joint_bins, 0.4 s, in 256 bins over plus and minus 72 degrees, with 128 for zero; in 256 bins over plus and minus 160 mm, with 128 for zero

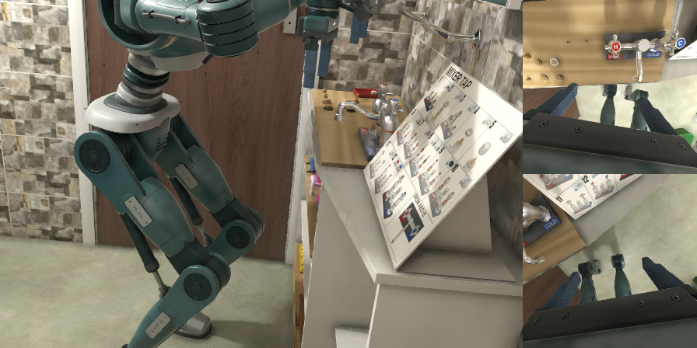R joints 91 37 -72 112 -83 107 -104, 397 -125 969, 0 0 -100, 0 -100 0, 110. L joints 90 46 -64 106 98 -115 62, 422 209 1012, 0 0 -100, 0 -100 0, 110. Torso joints 304. Base. Camera 634 -1208 1204, -27 88 -38, 94 32 7

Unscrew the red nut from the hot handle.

128 128 128 128 128 128 128 255 128 128 128 128 128 128 128 255 128 127 150 118
